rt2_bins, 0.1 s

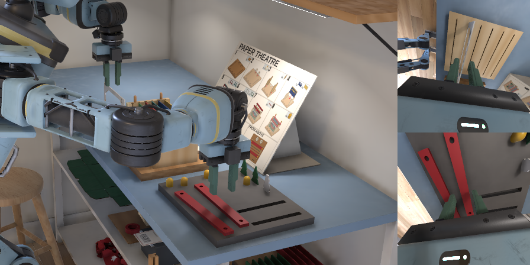R 523 -361 850, -1 0 -100, 100 10 -1, 38. L 431 277 930, -1 0 -100, 100 6 -1, 22. Base. Camera -74 -1633 1535, 36 86 -36, 93 -37 3

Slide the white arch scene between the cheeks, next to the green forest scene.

0 128 128 128 128 128 128 166 128 128 125 128 128 128 211 128 128 128
